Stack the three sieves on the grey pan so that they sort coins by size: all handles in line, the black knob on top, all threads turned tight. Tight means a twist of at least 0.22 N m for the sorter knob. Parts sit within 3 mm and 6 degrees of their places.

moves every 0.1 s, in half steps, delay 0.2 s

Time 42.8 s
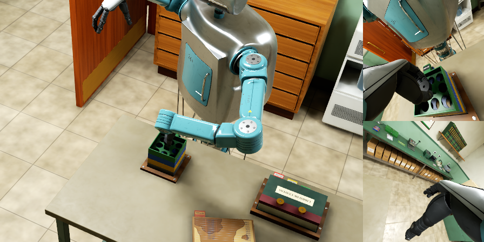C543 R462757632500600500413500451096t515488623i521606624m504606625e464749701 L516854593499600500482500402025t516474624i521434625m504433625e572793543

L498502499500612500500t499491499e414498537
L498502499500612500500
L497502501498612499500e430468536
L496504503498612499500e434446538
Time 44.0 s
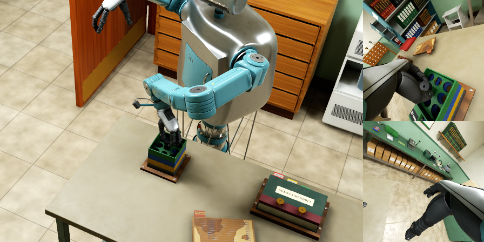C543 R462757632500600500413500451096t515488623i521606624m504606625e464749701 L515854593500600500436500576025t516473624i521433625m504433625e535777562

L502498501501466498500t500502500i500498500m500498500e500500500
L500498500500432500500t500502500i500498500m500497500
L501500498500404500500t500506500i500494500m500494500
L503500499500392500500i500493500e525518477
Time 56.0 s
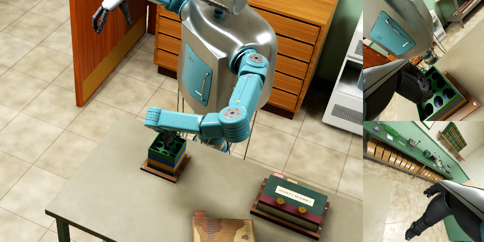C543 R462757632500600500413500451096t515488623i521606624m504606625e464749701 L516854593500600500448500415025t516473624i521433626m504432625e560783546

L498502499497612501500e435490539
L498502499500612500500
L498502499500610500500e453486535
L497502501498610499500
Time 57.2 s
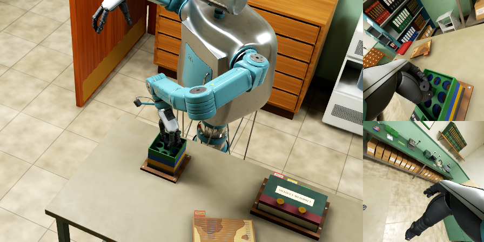C543 R462757632500600500413501451096t515488623i521606624m504606625e464749701 L514854593500600500441500581027t516475625i521433625m504432625e535776562

L502500496500410500500t500504500i500496500m500496500e514514487
L504500497500394500500t500507500i500492500m500493500
L503500499500390500500t500505500i500494500m500495500e532516472
L502500501500390500500
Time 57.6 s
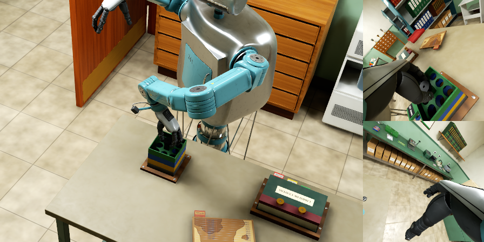C543 R462757632500600500413500451096t515488623i521606624m504606625e464749701 L515854592500600500414500550032t516477625i521430625m504429625e536776561

L500500500500390500500
L503500499500388500500
L504500500500390500500e575510458
L504500502500390500500
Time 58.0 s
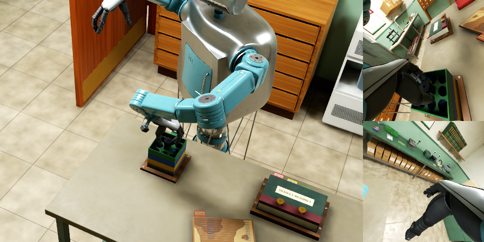C543 R462757632500600500413501451096t515488623i521606624m504606625e464749701 L515854592500600500404500470042t515482625i521424625m504424625e544780554

L502500501500390500500e587500466
L502500501500390500500
L502500501499390502500
L501500503499392502500e596492484
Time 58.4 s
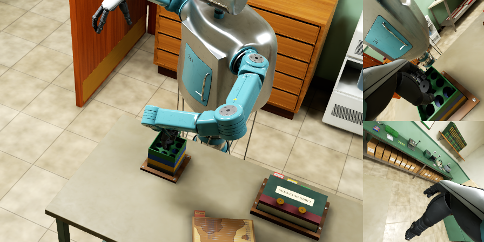C543 R462757632500600500413501451096t515488623i521606624m504606625e464749701 L516854593501600500457500409043t515482625i521424625m504424625e562782546

L501500503500394500500t500497500i500501500
L501498503502410501500t500492500i500506500m500506500
L500498504502436501500t500487500i500512500m500511500
L498498504502464501500t500487500i500512500m500512500
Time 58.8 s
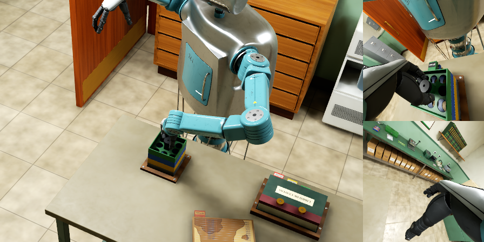C543 R462757632500600500413500451096t515488623i521606624m504606625e464749701 L516854593501600499536499407042t515481625i521424625m504424625e581780542

Lt500495500m500511500
L498502499500496500500t500496498i500501499m500500499
Lt501491497i499503498m500500498
L501502498t501487496i499505498m500501498
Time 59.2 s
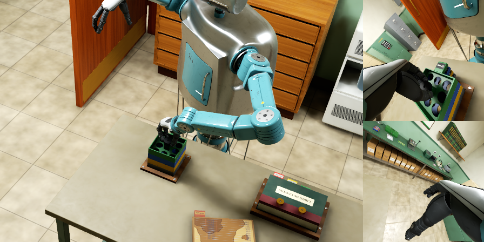C543 R462757632500600500413500451096t515488623i521606624m504606625e464749701 L516854594500600500563500422026t515474626i522434626m504433626e588780542

hold
L498500499500512500500i499507498m500504499
L499500497500528500500
L499502497500556500500
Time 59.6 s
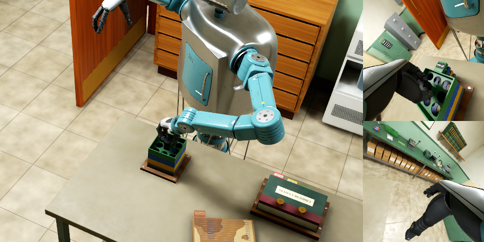C543 R462757632500600500413500451096t515488623i521606624m504606625e464749701 L516854593500600500564500423025t515473624i521433625m504432625e588780542

L499502497498586499500
L499502497500604500500
L499502497500610500500
L499500497501612498500e400504521
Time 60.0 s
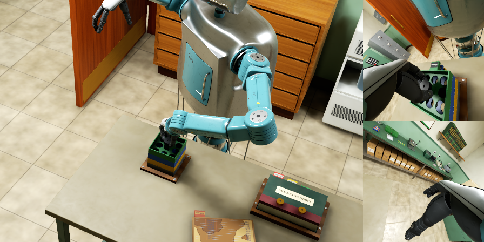C543 R462757632500600500413500451096t515488623i521606624m504606625e464749701 L516854593500600499529499404025t516472624i521432625m504432625e580781542

L499500497501612498500
L498500499498612499500e407496533
L498500499498610499500
L498500499500610500500e426492539
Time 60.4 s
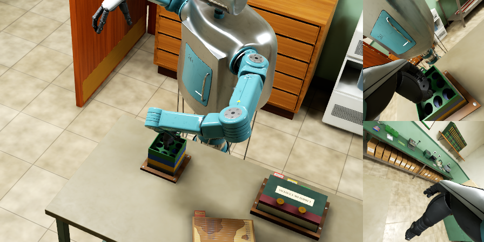C543 R462757632500600500413501451096t515488623i521606624m504606625e464749701 L516854592500600500449500414025t516472624i521432625m504432625e560783546

L498502499500610500500
L500502500500610500500t499490498i500507499e445486537
L500500500500610500500
L500500500500610500500
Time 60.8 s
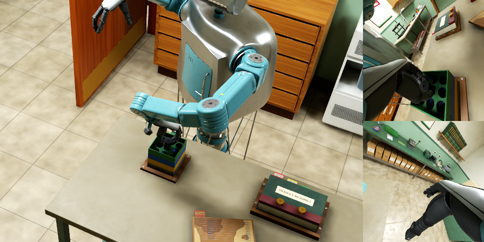C543 R462757632500600500413500451096t515488623i521606624m504606625e464749701 L515854592500600500402500478025t516473624i521433625m504432625e544782554

L499502502500608500500e476484521
L499502502500590500500
L500502500500564500500m501502499
L500500500500538500500t500495499i500503500m500501500
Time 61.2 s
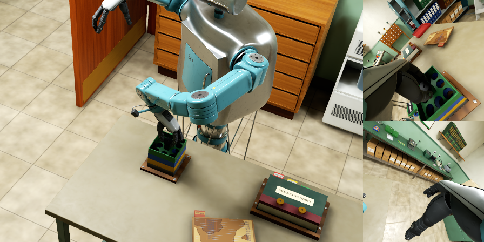C543 R462757632500600500413501451096t515488623i521606624m504606625e464749701 L515854593500600500418500557025t515474625i521434625m504433625e536779560

L500500500500520500500t500501500i499500500m499500500
L501500498500498500500i500499500m500499500
L501500498500474500500t500502500i500498500m500498500
L503502499500442500500t500502500i500497500m500497500e505506494
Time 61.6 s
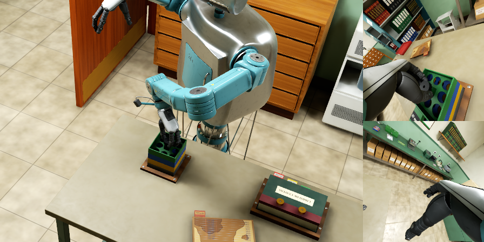C543 R462757632500600500413501451096t515488623i521606624m504606625e464749701 L514854593500600500441500581027t515475625i521433626m503432625e535777561

L503500499500412500500t500503500i500496500m500496500
L501500498500394500500t500507500i500493500m500493500
L501500498500390500500t500505500m501495500e532514473
L503500499500390500500
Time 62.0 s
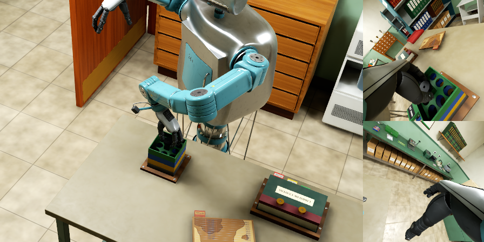C543 R462757632500600500413500451096t515488623i521606624m504606625e464749701 L515854592500600500415500552033t515477625i521430626m503429625e537779560

L502500501500390500500e549508466
L502500501500390500500
L503500499500390500500
L503500499500390500500e580504462
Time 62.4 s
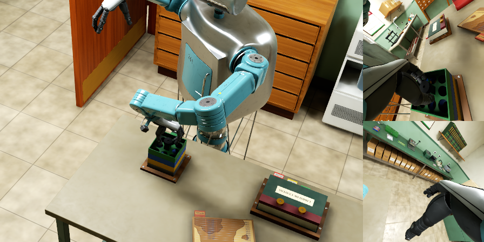C543 R462757632500600500413500451096t515488623i521606624m504606625e464749701 L515854592500600500404500472043t515482625i521424626m504425625e545782554

L504500502500390500500
L504500502500390500500e597496469
L502500501500390500500
L499500502499390502500
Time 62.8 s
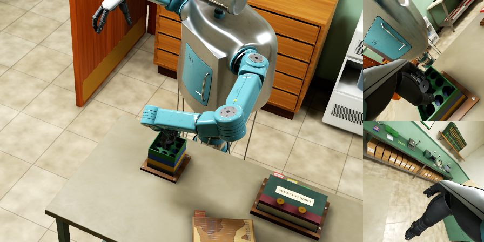C543 R462757632500600500413500451096t515488623i521606624m504606625e464749701 L516854592500600500455500411043t515482625i521424626m504424625e562783546

L499500502499392502500e590492492
L501500503502408501500t500492500i500507500m500505500
L500498504502434501500t500486500i500513500m500511500
L500500504502462501500t500486500i500514500m500512500
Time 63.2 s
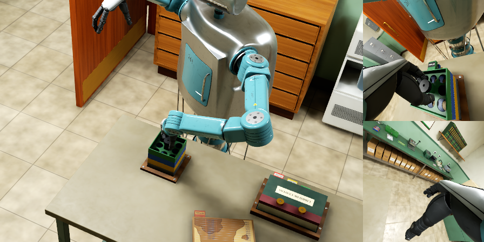C543 R462757632500600500413501451096t515488623i521606624m504606625e464749701 L516854593500600499535499406043t515482625i521424626m504424625e582782542

L499500502502484501500t500494499i500502499m500511500
Lt501496498i500504498m500499499
Lt502491497i500506498m500499498
Lt502489497i500508498m500500498
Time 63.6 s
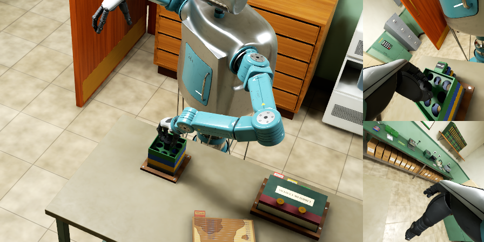C543 R462757632500600500413501451096t515488623i521606624m504606625e464749701 L516854593500600500563500423026t514474626i521433627m504433626e589782542

Lm500502499
L500498500500502500500
L498498499498518499500e485492499
L499500497499538497500
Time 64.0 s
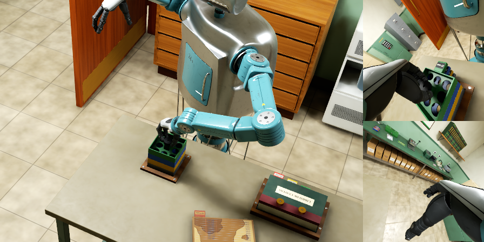C543 R462757632500600500413500451096t515488623i521606624m504606625e464749701 L516854593500600500563500423026t515473624i522433626m504432625e589782542

L499500497499568497500
L502500496500594500500
L501500498502608501500t500490498i499509498m500503499e411508511
L499500497500612500500
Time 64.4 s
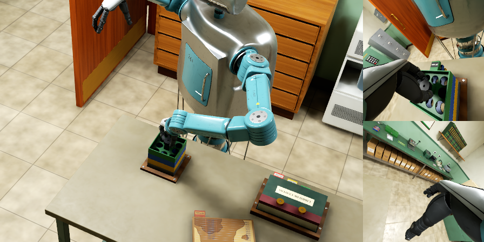C543 R462757632500600500413500451096t515488623i521606624m504606625e464749701 L516854593501600499530499405026t516473624i522433626m504432625e583782542

L499500497500612500500e397500526
L499500497500610500500
L499500497500610500500e413496534
L498500499498610499500
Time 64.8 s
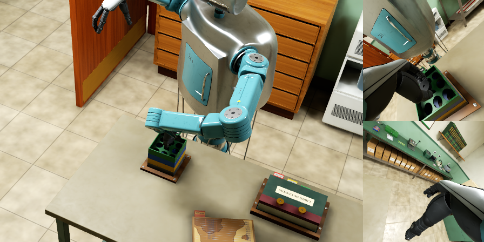C543 R462757632500600500413500451096t515488623i521606624m504606625e464749701 L516854593500600500460500408026t515473624i521433626m504432625e563783545

L498500499498610499500e428492540
L498500499500610500500
L498500499500610500500e451486535
L500500500500610500500
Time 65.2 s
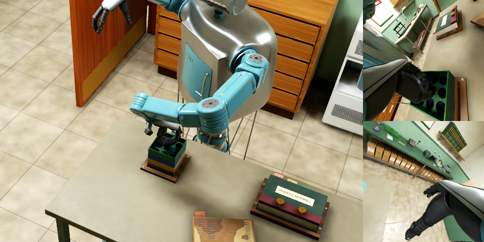C543 R462757632500600500413500451096t515488623i521606624m504606625e464749701 L515854592500600500403500476026t515473625i521433626m504432625e546782553

L500500500500610500500e468482527
L499500502500604500500
L500500500500580500500
L500500500500552500500t500491498i500506499m500501500
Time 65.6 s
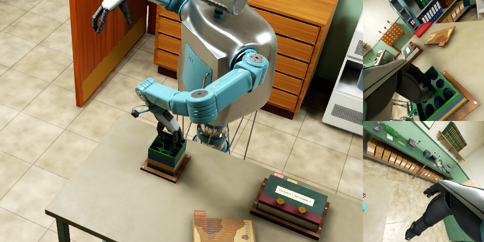C543 R462757632500600500413501451096t515488623i521606624m504606625e464749701 L515854593500600500417500555026t515474625i521434626m504432625e537779560

L500500500500530500500t500497500i500502500
Lt500501500i500499500m500499500
L501500498500488500500t500501500i500499500m500499500
L501500498500462500500t500501500i500498500m500498500
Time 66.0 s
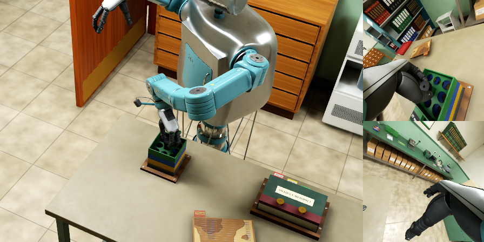C543 R462757632500600500413500451096t515488623i521606624m504606625e464749701 L515854593500600500441500581027t515475625i521433626m504432625e535778561

L501500498500430500500t500502500i500497500m500497500e505508496
L501500498500404500500t500506500i500493500m500494500
L501500498500392500500t500507499i500493499m500493500
L503500499500390500500t500505499m500496500e534514473
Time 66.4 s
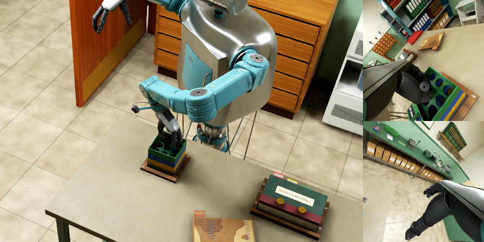C543 R462757632500600500413500451096t515488623i521606624m504606625e464749701 L515854592500600500416500554032t515477625i521431626m504430625e536779561

L503500499500388500500t500502499
L502500501500388500500i500499500e555508463
L503500499500390500500
L503500499499390502500e576504460
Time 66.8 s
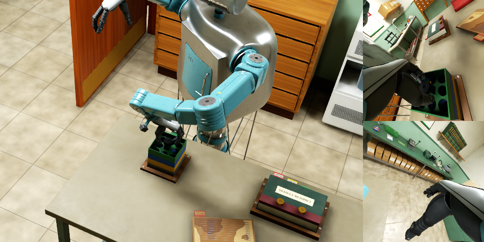C543 R462757632500600500413500451096t515488623i521606624m504606625e464749701 L515854592501600500403500474043t515483624i521424625m504424625e543782555

L504500502500390500500
L503500504500390500500e591498468
L502500501500390500500
L500500500499390502500
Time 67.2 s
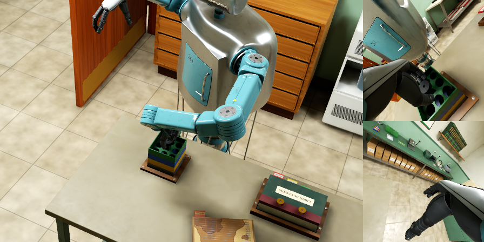C543 R462757632500600500413500451096t515488623i521606624m504606625e464749701 L516854593501600500454500411043t515482624i521424625m504424625e559783547

L502500501499392502500e595490486
L501500503500396500500t500498500i500502500m500502500
L500498504502418501500t500492500i500507500m500507500
L498496504504444502500t500488500i500511500m500511500
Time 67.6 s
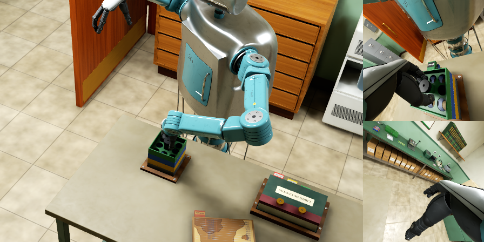C543 R462757632500600500413501451096t515488623i521606624m504606625e464749701 L516854592501600499532498405043t515482624i521424625m504424625e579782542

L499498502502470501500i500511500m500512500
Lt500491500i500510500m500510500
L500502500t500500499i500501499m500500499
Lt501495498i500502498m501500498
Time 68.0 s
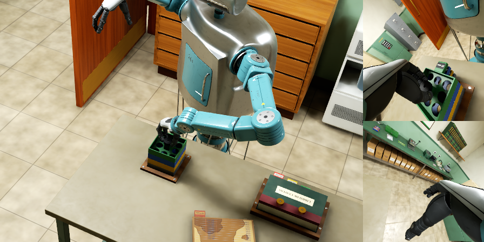C543 R462757632500600500413500451096t515488623i521606624m504606625e464749701 L516854593500600500564500423027t515475624i521433626m504433626e588781542

L501502498500502500500t501490497i499504498m501501498
L501502498500516500500t501491498
L501502498499536497500i499506499m500504499
L501502498499564497500
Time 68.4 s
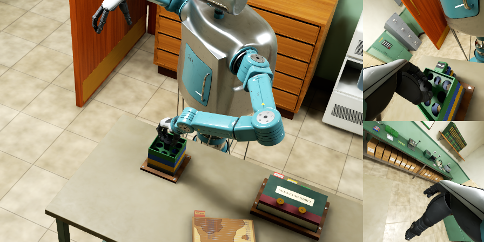C543 R462757632500600500413500451096t515488623i521606624m504606625e464749701 L516854593500600500562500422026t515474624i521432625m504432625e588781542

L501502498500590500500e433506504
L502502496500604500500
L499502497501610498500e402502515
L499502497501610498500
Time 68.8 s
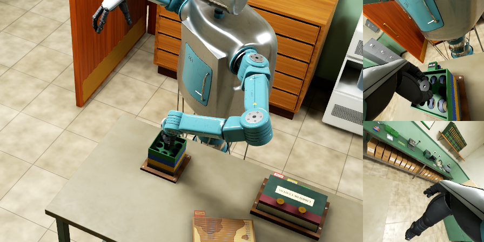C543 R462757632500600500413500451096t515488623i521606624m504606625e464749701 L516854593500600500514499401026t516473624i521432625m504432625e579782542

L499502497500610500500e404500530
L499502497500612500500
L499502497500612500500e417494539
L498502499500610500500
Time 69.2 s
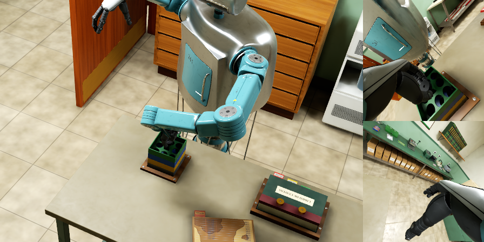C543 R462757632500600500413500451096t515488623i521606624m504606625e464749701 L515854593500600500438500422026t515474624i521433625m504433625e559783546

L498502499497610501500e438490538
L498502499499610502500
L498502499500610500500e456484534
L498502499500610500500
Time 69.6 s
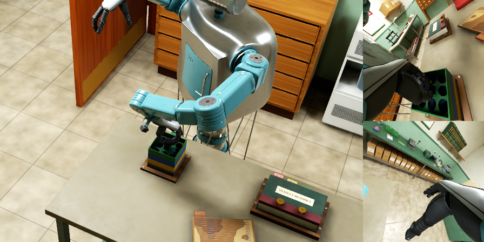C543 R462757632500600500413500451096t515488623i521606624m504606625e464749701 L515854593500600500400500493026t516474624i521433625m504433625e543782555

L500502500500608500500
L500502500500586500500e486486513
L500502500500560500500t499492499i500504499
L500502500500534500500t500497500i500502500m500501500
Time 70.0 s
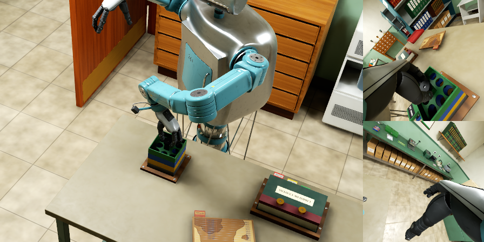C543 R462757632500600500413500451096t515488623i521606624m504606625e464749701 L515854593501600500425500566026t516474624i521434625m504433625e536779560

L500502500500516500500t500500499i500499500m500499500
L500502500500492500500t500501500m500498500
L500500500500468500500t500501500i500498500m500498500
L501500498500436500500t500502500i500497500m500497500
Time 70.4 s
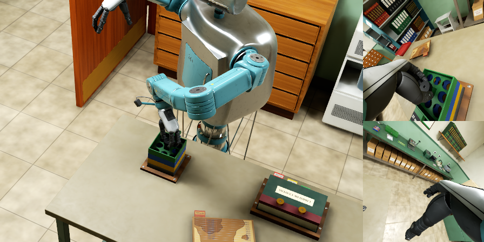C543 R462757632500600500413500451096t515488623i521606624m504606625e464749701 L515854593501600500442501581028t516476624i521433625m504433625e535777561

L501500498500408500500t500504500i500494500m500495500e514514487
L501500498500392500500t500505500i500493500m500494500
L503500499500388500500i500495500m500495500e531512475
L503500499500390500500
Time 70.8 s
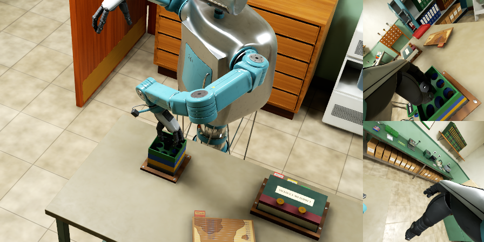C543 R462757632500600500413500451096t515488623i521606624m504606625e464749701 L515854592500600500408501540035t516479624i521428625m504428625e537780560

L503500499499390502500
L503502499499390502500e566508459
L503500499500390500500
L502498501500390500500e579500464
